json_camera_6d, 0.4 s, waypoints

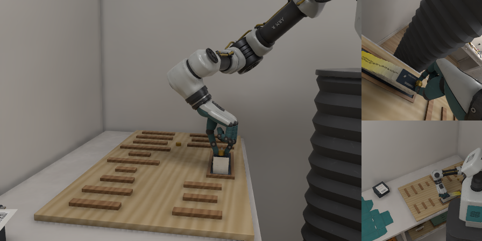R 112 78 909, -1 98 19, 99 4 -14, 6, tips 14 32 125, 17 60 126, 6 45 70, -10 42 62, -21 41 56. Base. Camera 341, 2 -98 -20
{"arm": {"position": [0.112, 0.078, 0.909], "rotation": [0.146, -0.188, 0.971, 0.989, 0.036, -0.141], "gripper": 0.006, "thumb": [0.014, 0.032, 0.125], "index": [0.017, 0.060, 0.126], "middle": [0.006, 0.045, 0.070], "ring": [-0.010, 0.042, 0.062], "little": [-0.021, 0.041, 0.056]}, "base": [0.000, 0.000, 0.000]}

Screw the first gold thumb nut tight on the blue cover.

{"arm": {"position": [0.112, 0.078, 0.909], "rotation": [0.146, -0.189, 0.971, 0.989, 0.036, -0.142], "gripper": 0.013, "thumb": [0.015, 0.027, 0.124], "index": [0.016, 0.066, 0.126], "middle": [0.006, 0.045, 0.070], "ring": [-0.010, 0.042, 0.061], "little": [-0.021, 0.041, 0.056]}, "base": [0.000, 0.000, 0.000]}
